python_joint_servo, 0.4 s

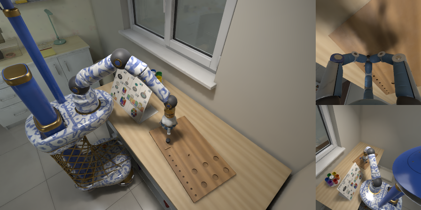R joints 48 50 -7 87 7 44 14, 387 -417 826, 0 0 -100, 32 -95 0, 9, tips 0 -13 132, 11 6 132, -11 7 133. Torso joints 536. Base. Camera -62 -865 1675, 45 55 -70, 78 -63 0
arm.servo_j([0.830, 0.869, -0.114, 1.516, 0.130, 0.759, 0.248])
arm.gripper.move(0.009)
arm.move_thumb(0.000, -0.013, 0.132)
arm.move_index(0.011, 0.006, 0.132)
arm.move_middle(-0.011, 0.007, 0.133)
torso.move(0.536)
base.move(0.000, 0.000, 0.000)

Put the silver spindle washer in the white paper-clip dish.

arm.servo_j([0.629, 0.826, -0.125, 1.562, 0.139, 0.761, 0.431])
arm.gripper.move(0.000)
arm.move_thumb(0.000, -0.010, 0.130)
arm.move_index(0.007, 0.005, 0.130)
arm.move_middle(-0.008, 0.004, 0.130)
